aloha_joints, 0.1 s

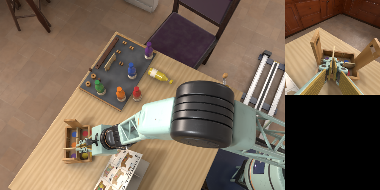R joints -20 53 108 155 24 12, 915 387 117, 55 38 -74, 57 -82 0, 3. Torso joints 176. Base. Camera 585 357 1276, 17 -28 -94, -86 -51 0
[-0.353, 0.928, 1.877, 2.710, 0.416, 0.208, 0.02, 0.176, 0.000, 0.000, 0.000]

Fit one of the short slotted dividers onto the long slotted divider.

[-0.353, 0.936, 1.876, 2.718, 0.423, 0.200, 0.00, 0.176, 0.000, 0.000, 0.000]
